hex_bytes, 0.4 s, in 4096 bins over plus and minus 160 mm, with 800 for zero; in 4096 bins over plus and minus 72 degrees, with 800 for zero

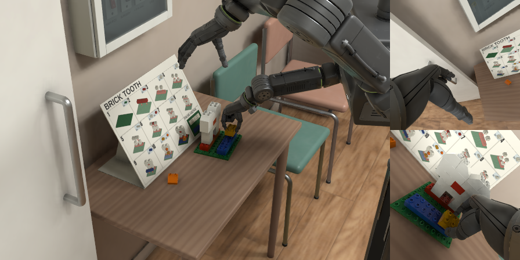R 132 1004 1541, 0 100 -1, -93 0 37, 16, tips 13 19 105, 12 59 106, 6 37 57, -8 35 50, -18 34 46. L 23 540 1111, 0 100 0, 100 0 -10, 81, tips 13 10 103, 18 -89 104, 3 -90 105, -11 -90 102, -24 -88 86. Base. Camera 1058, 0 55 84, 100 0 0

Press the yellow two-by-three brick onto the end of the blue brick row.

800800800800800800FBC8008008008008008008018007F48008008007FD8007F3800800800800800800000800800800800800800800800800800800800800800800800800800
